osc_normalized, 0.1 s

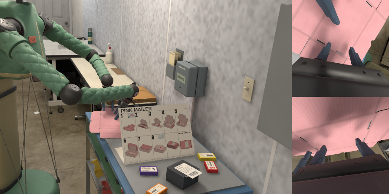R 693 44 60, -48 -13 -87, 27 -96 0, 90. L 613 136 59, 16 -40 -90, -82 -56 10, 56. Base. Camera 1150 -1908 893, -12 94 -33, 99 15 6

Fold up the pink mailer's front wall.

[-0.009, -0.004, -0.079, -0.001, 0.001, -0.028, -0.64, -0.079, -0.063, -0.002, 0.025, 0.071, 0.211, -0.02, 0.000, 0.000, 0.000]
